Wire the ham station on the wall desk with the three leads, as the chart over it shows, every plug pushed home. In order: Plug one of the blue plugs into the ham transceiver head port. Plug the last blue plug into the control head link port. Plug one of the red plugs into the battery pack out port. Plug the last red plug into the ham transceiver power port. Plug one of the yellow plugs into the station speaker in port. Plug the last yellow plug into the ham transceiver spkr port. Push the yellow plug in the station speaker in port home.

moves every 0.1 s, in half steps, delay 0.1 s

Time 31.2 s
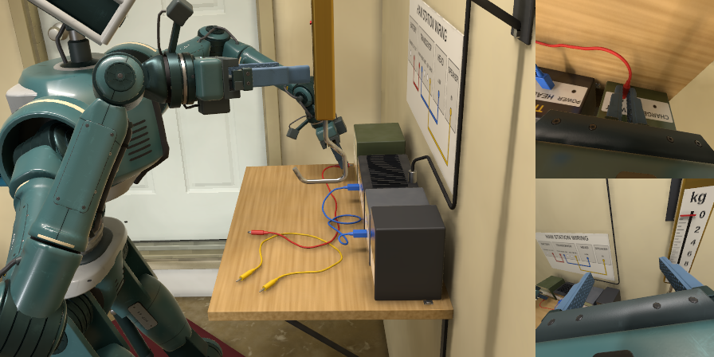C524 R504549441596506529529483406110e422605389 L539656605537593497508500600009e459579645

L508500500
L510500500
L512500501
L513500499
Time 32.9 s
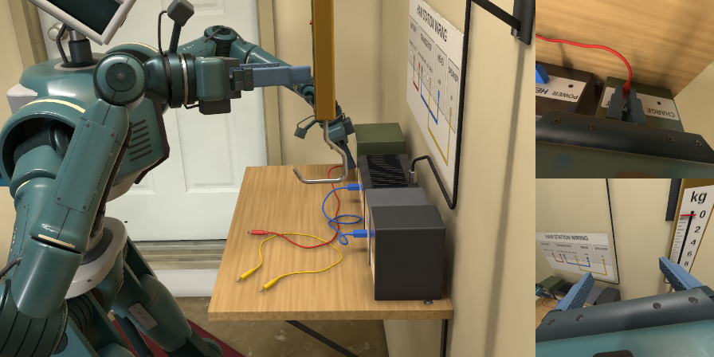C524 R505549441596507529529483406110e422605389 L543657605535594498508500600009e463579642

hold
hold
hold
L498496500
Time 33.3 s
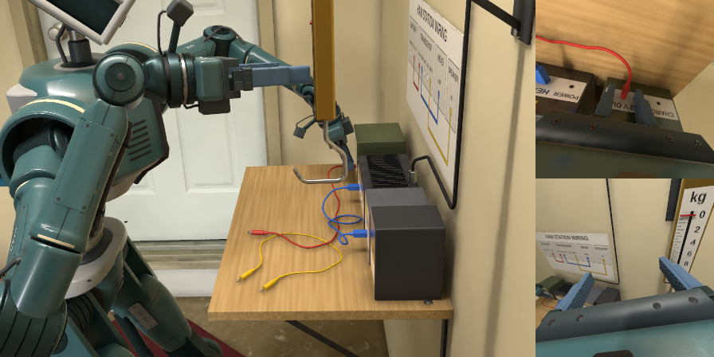C524 R505549441596507529529483406110e422605389 L543656605535594498508500600031e463579643

L495482495
L488466489500494500500
L469454473500466500500
L452450457500434500500e502490498
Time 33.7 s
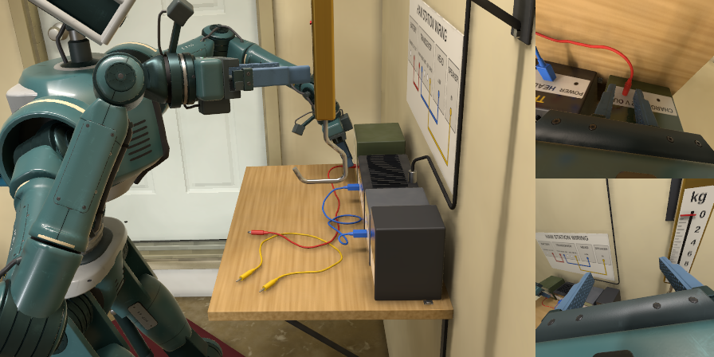C524 R505549441596507529529483406110e422605389 L542653604535594498506500600031e462578643

L442458445500414500500e527488481
L439470440500408500500
L436482435500406500500
L435488433500406500500
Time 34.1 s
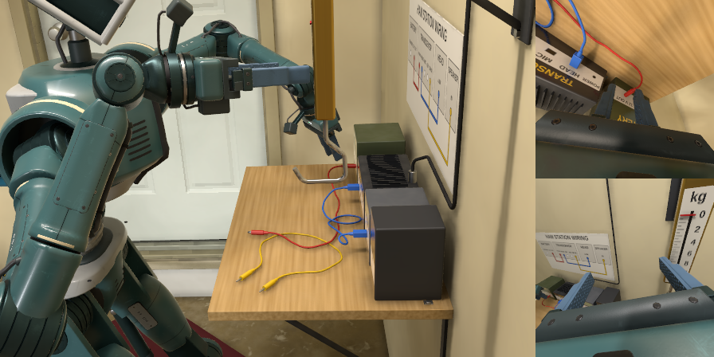C524 R504549441596507529529483406110e422605389 L532645595532593515461499592031e466575640

L435494431500406500500
L435498431500404500500e565480428
L436504429500404500500e558482429
L435506429500404500500e549494435
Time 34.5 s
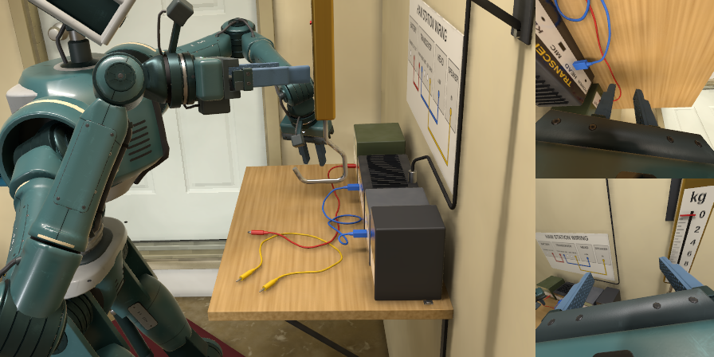C524 R505549441596507529529483406110e422605389 L517642580514593534408499539031e479572628

L434510426500406500500
L436512427500406500500
L436518425500406500500
L438522425500404500500
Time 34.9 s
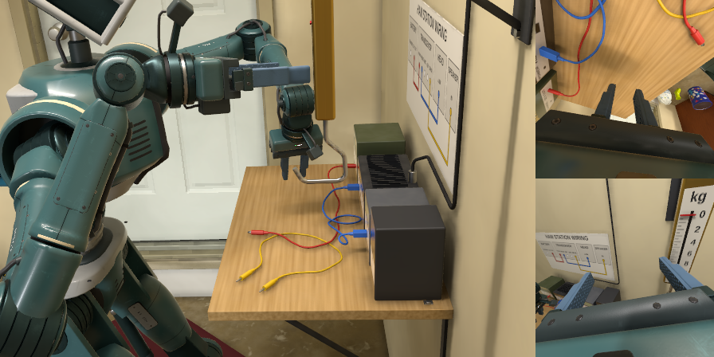C524 R505549441596507529529483406110e422605389 L503644565489593536404500473031e488573615

L443526424500406500500
L446532427500406500500
L452538437500414500500
L462540449500426500500
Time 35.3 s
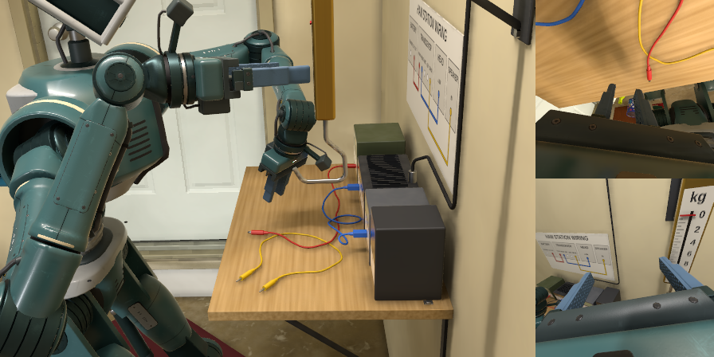C524 R505549440596507529529483406110e422605389 L491649549469592522443500418031e492578608

L477540466498452500500
L488536481498478500500
L495522493
L498508498500498500500
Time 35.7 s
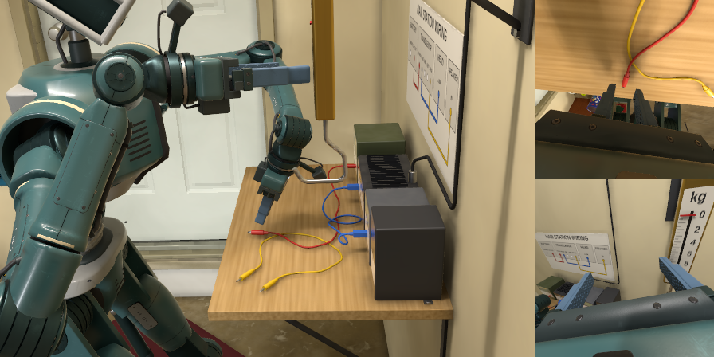C524 R505549441596507529529483406110e422605389 L485657542463592509476500403031e493584607

hold
hold
L489522506
L479544510500502500500
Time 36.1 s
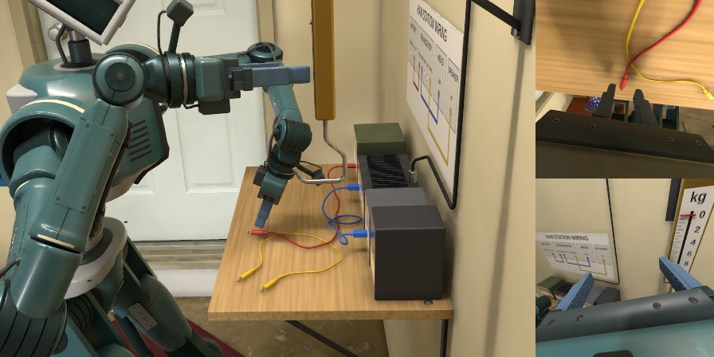C524 R505549441596507529529483406110e422605389 L485658541463592509477500403031e493585607

L482544508
L493528503
L500514500
hold
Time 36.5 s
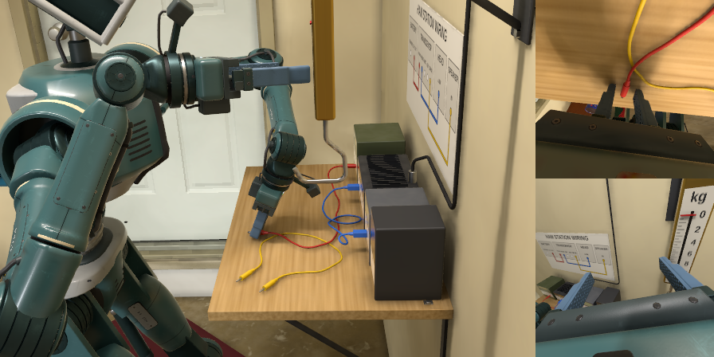C524 R505549441596507529529483406110e422605389 L481666543463592509477500403031e492589608

hold
hold
L500504500500500500469
hold
hold
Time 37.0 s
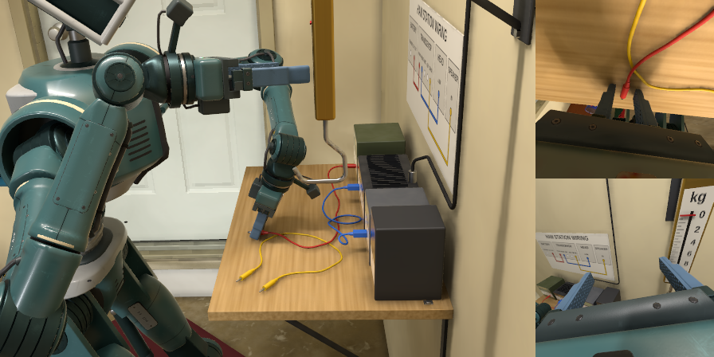C524 R504549441596506529529483406110e422605389 L481666542462592509476500403031e492589608

L500504502
hold
hold
L500500502
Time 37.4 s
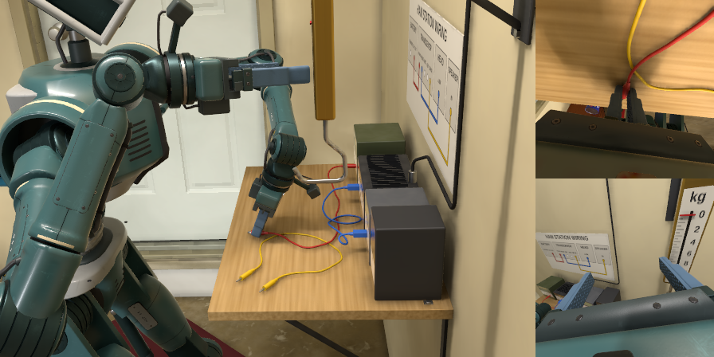C524 R504549440596506529529483406110e422605389 L481666542463592509476500403010e492589608

L502480502
L507456508500506500500
L522438523500536500500
L534436540500570500500
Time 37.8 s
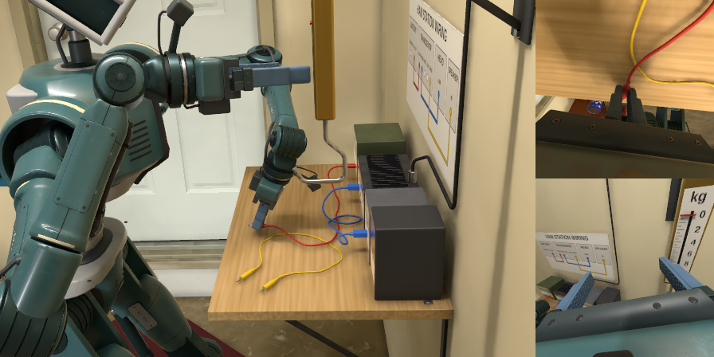C524 R505549441596507529529483406110e422605389 L482660544463592510472500404010e492587609

L545448548502588500500
L548464551502592500500
L552476552502594500500e498474502
L556482555502594500500e494472511
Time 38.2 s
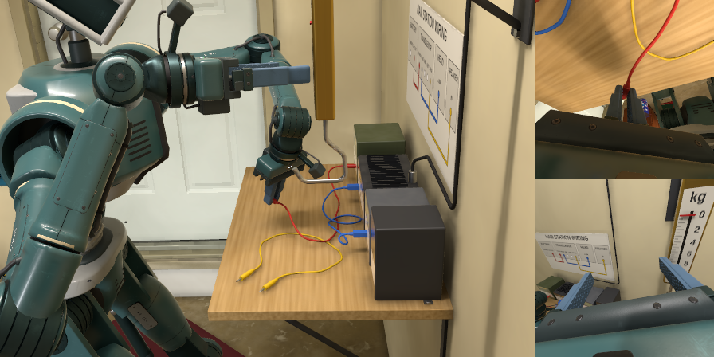C524 R505549440596506529529483406110e422605389 L492651554476592530422500438010e492580609

L556486553500594500500
L557492551500594500500
L559496548500594498500
L560498546502594498500
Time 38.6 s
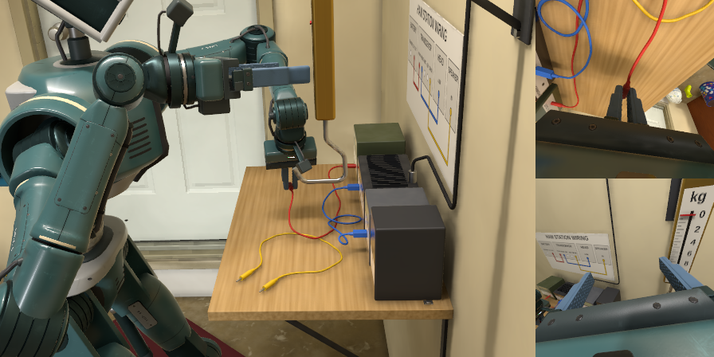C524 R505549441596506529530483406110e423606390 L504648565500592538400500501010e489575613

L560502544502592500500
L560504544502592500500
L561506542500594500500e450494563
L561510540500594500500e446496562
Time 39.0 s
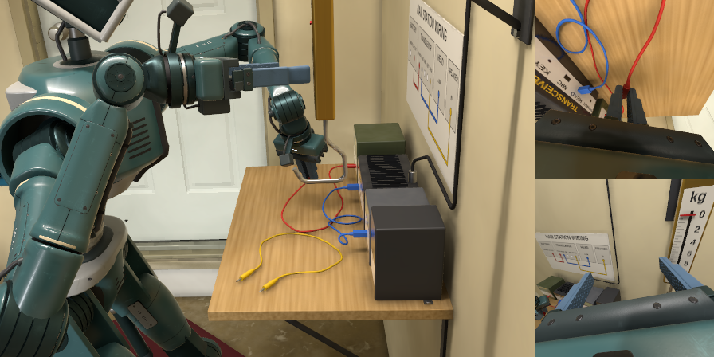C524 R505549440596507529530483406110e423605390 L517649574524592530422500563010e483574624

L559512537502594500500
L560514535502592498500
L557520531500584498500
L550522523500572500500
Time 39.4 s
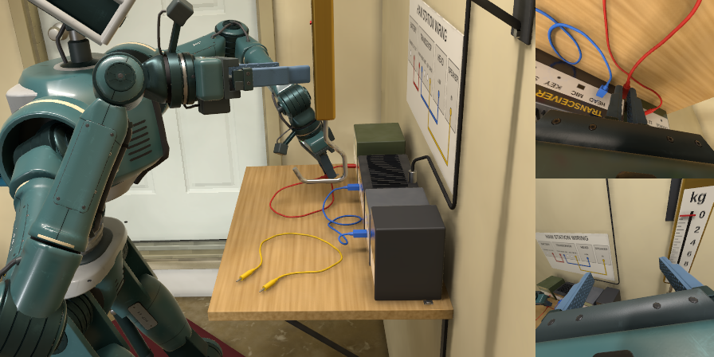C524 R505549440596507529529483406110e422605389 L528651580536592511471500596010e472575635

L540520513500548500500
L529516506502524498500
L516510503
L506504501500502500500
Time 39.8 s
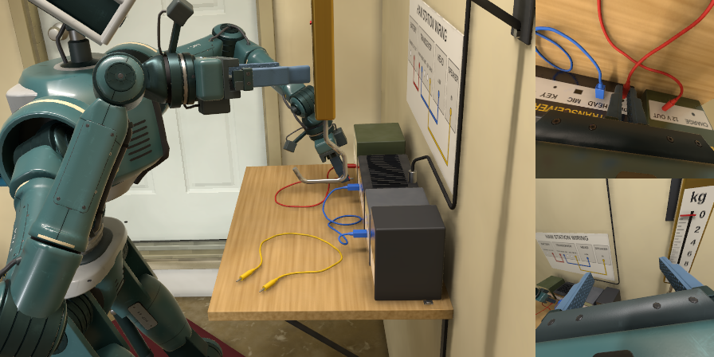C524 R505549441596507529529483406110e422605389 L537656583539592497508500600010e469577638

hold
hold
hold
L502500500
L504502501500502502500
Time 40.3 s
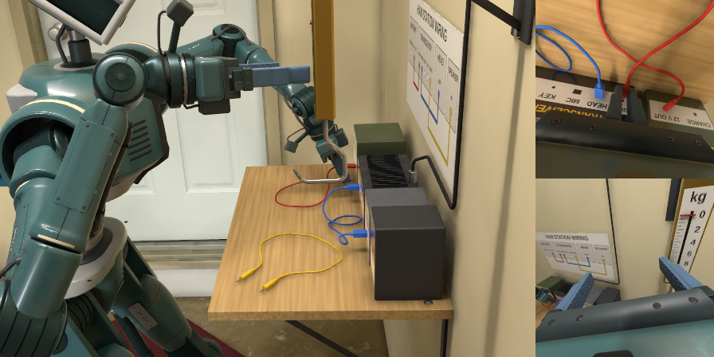C524 R505549441596507529529483406110e422605389 L537656584538592497508500600010e470577638

L508502500
L510502500
L511500498
L511500498500500498500
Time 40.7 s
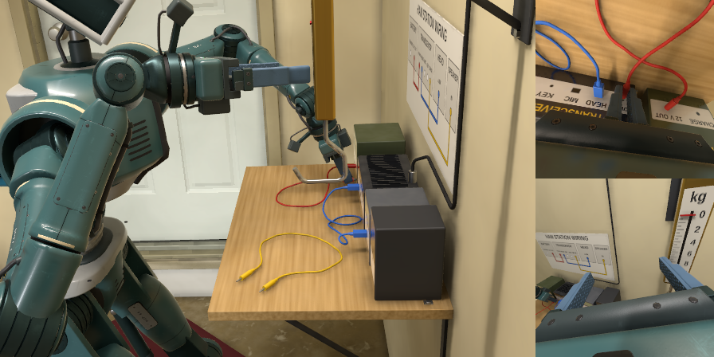C524 R505549440596507529529483406110e422605389 L539657584537593496509500600010e470577637

L513500499e510494490
L515498499
L517498497
L521500498499500496500
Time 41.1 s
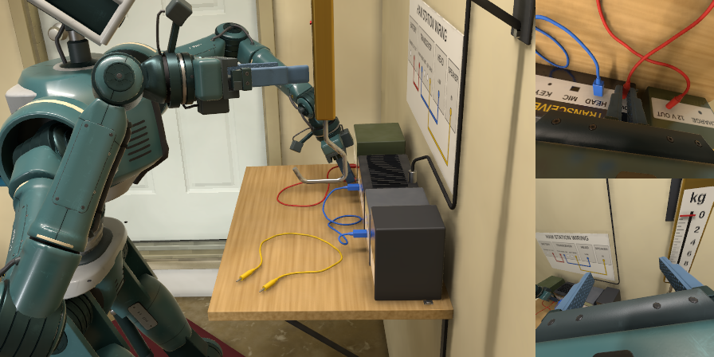C524 R504549441596506529529483406110e422605389 L540657584537593497509500600010e472577636

L521500498
L515498499
L504498499500500498500
L498498500500500500500
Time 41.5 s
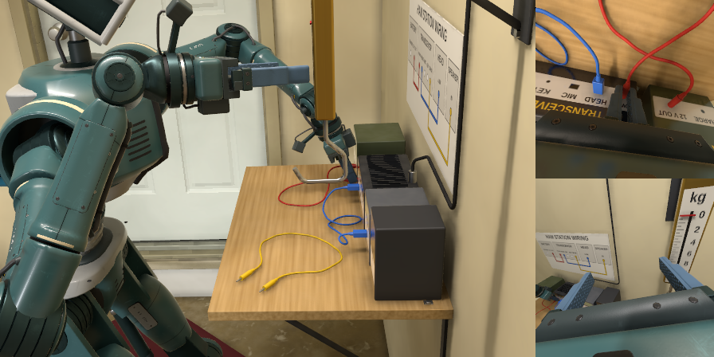C524 R504549441596507529529483406110e422605389 L542657583538592497509500600010e472577635

L496498499
hold
L496498499
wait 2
L500500500500500500500
hold
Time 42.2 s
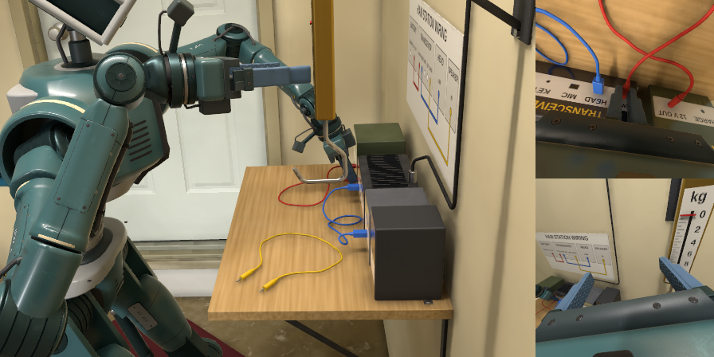C524 R505549441596507529529483406110e422605389 L542657583538592497508500600010e472577635

hold
hold
L498500500500500500520
hold
hold
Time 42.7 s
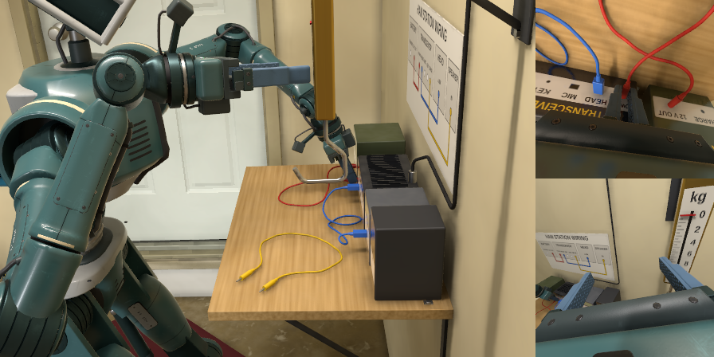C524 R505549441596507529529483406110e422605389 L542657583538592497508500600012e472577635

hold
hold
hold
L498492500
L489474494500498500500
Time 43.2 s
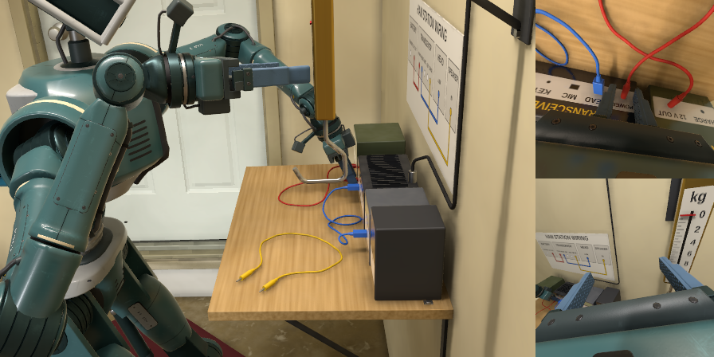C524 R505549441596507529529483406110e422605389 L542657583538592497508500600030e472577635

L478458481500484500500
L462454465500450502500
L453456453500420502500
L449464444500402500500
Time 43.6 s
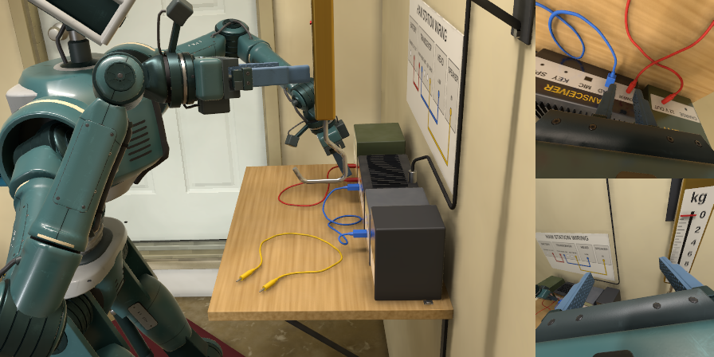C524 R504549441596506529529483406110e422605389 L536648579537593505485500599030e472574635

L443474441500396500500
L440484436500396500500
L439488434498396500500
L439492432498394500500
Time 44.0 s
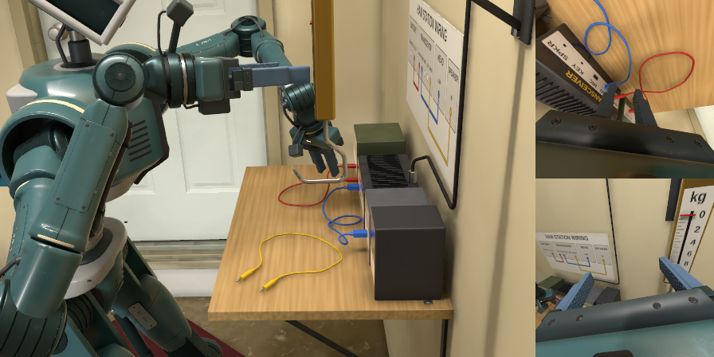C524 R505549441596507529529483406110e422605389 L524643566524592530423500564030e484570620

L437494429498394500500
L438498427500396502500e533506423
L438500425500396502500
L439504423500394500500
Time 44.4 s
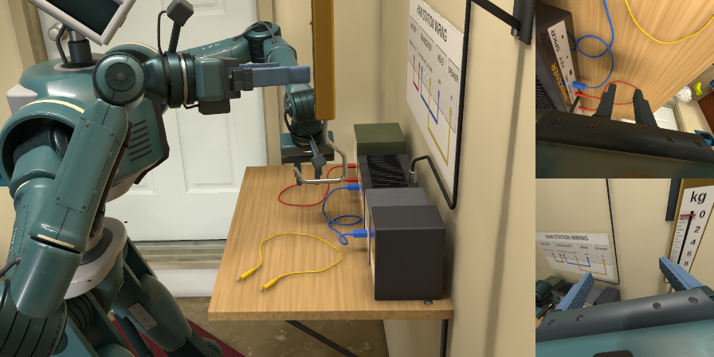C524 R505549440596507529529483406110e422605389 L511642552497592539400500493030e493572603

L439506421498394500500
L442508420498396500500
L444510418498396500500
L446514419500396500500e504510482
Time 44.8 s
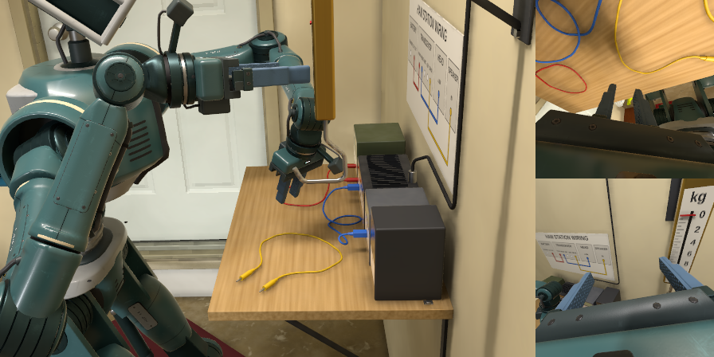C524 R505549441596507529529483406110e422605389 L498643535472592526432500427030e497576593

L450514420500394500500
L452518420498394500500
L454520420498396500500
L457526423498396500500
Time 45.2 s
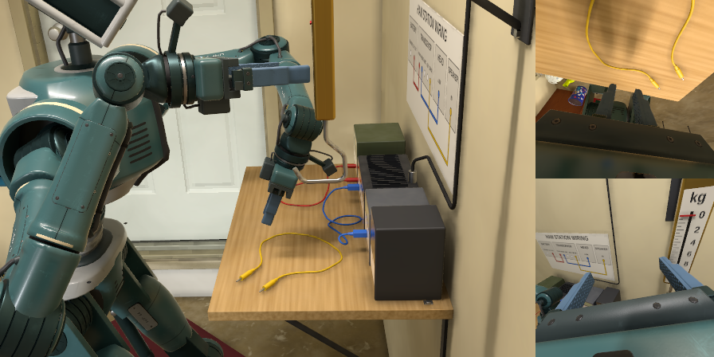C524 R505549441596506529529483406110e422605389 L487646518461592500501500400030e497578591

L463530427498398500500
L469534436498406500500
L478534450498422500500
L486536468498452500500
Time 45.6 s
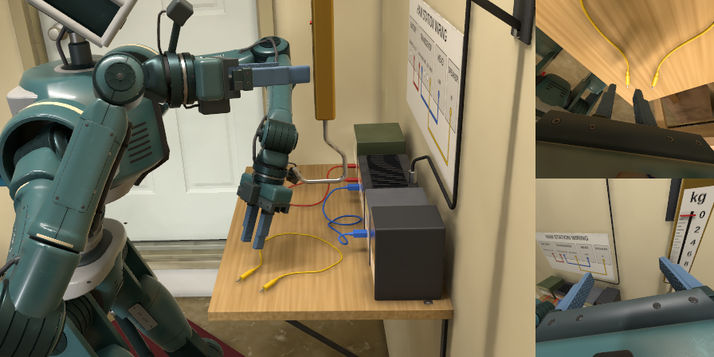C524 R505549441596506529529483406110e422605389 L480652504470592476565501424030e497578590

L492532482498478500500
L497520493
hold
hold
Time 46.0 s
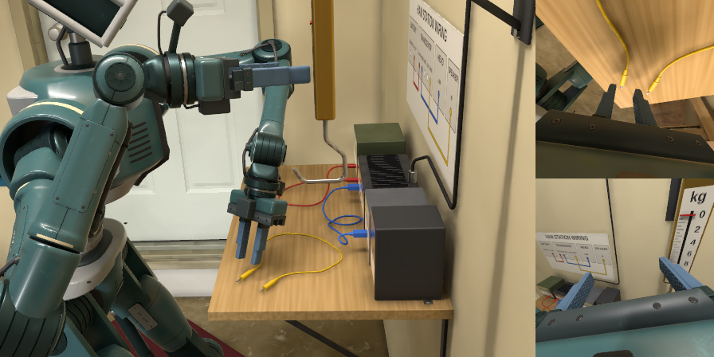C524 R505549440596507529529483406110e422605389 L478658501475592471576500435030e498579587

L500500500
L498506500
L491526496
L487544495
L489542496
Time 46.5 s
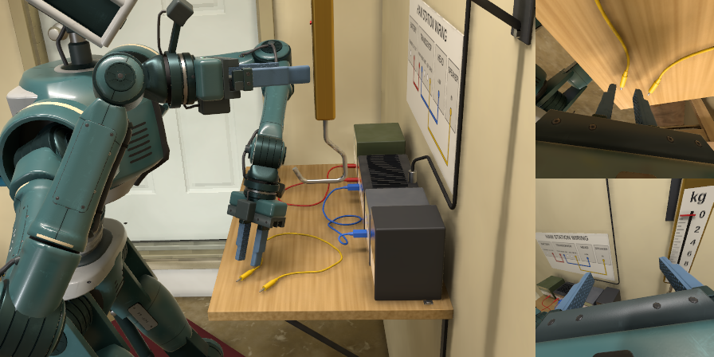C524 R505549441596507529529483406110e422605389 L477660500475592471576500435030e498580586

L496528499
L500512500
hold
hold
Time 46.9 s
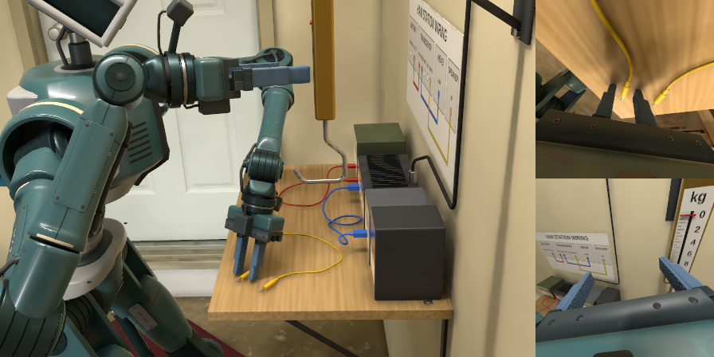C524 R504549441596506529529483406110e422605389 L476666500475592470576500435030e498584584

L500502500500498500470
hold
hold
hold
hold
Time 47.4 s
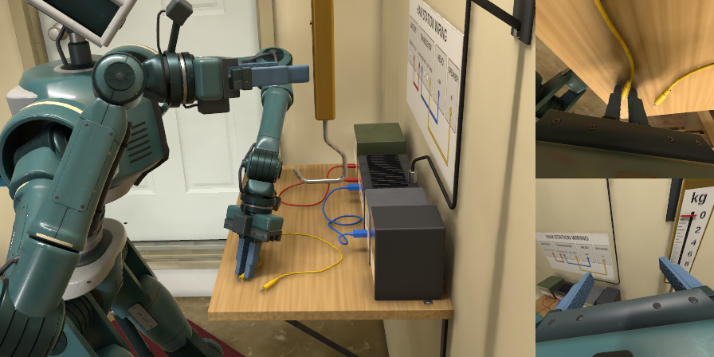C524 R504549441596506529529483406110e422605389 L476666500475592470577500436009e498584585

hold
L500498500500504500500
L504480499500510500500
L509462498500524500500
